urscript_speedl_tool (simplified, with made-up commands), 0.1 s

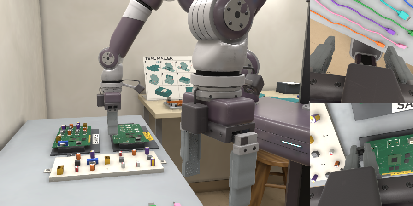R -132 260 889, 0 100 -1, -20 1 98, 12. L 83 187 385, 0 100 0, -48 0 88, 94. Base. Camera 319, 0 19 98, 100 0 0

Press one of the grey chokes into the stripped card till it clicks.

right: speedl(in_tool([-0.081, 0.276, -0.001, 0.00, 0.00, 0.00]), a=5)
right: rq_move(255)
left: speedl(in_tool([0.000, 0.000, 0.000, 0.00, 0.00, 0.00]), a=5)
left: rq_move(0)
set_base([0.000, 0.000, 0.00])
